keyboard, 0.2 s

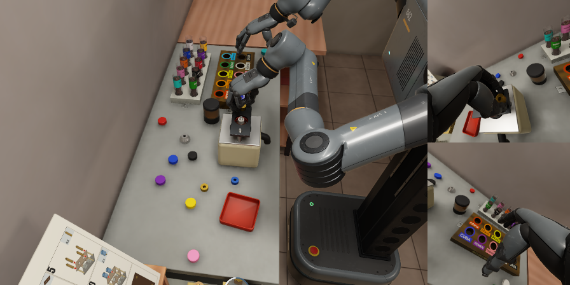R 135 646 969, 0 100 0, -99 0 17, 96, tips 17 -13 122, 29 106 123, 6 107 125, -18 107 121. L 72 665 714, 0 100 1, 98 0 21, 20, tips 15 -26 124, 25 -63 124, 6 -62 124, -13 -42 57. Base. Camera 1642, -2 76 65, 100 2 0

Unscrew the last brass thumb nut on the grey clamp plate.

L> r1 w1 e12 z3 thumb 0 1 0 index 0 -2 0 middle 0 -1 0
